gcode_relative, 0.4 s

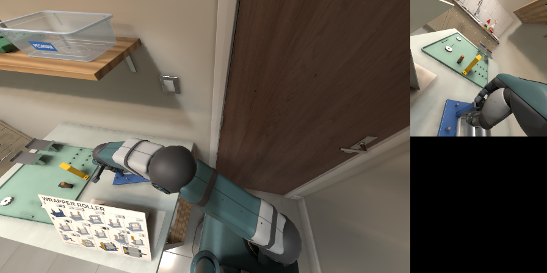R 185 708 162, 0 0 -100, 20 98 0, 17, tips 15 22 125, 16 65 125, 6 43 74. Base. Camera 11 189 803, 59 13 -80, 21 -98 0

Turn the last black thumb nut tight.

G91 G1 X3.8 Y6.0 Z0.1 A0.0 B0.0 C0.0 S22.0
M100 (index) -1.2 4.7 0.4
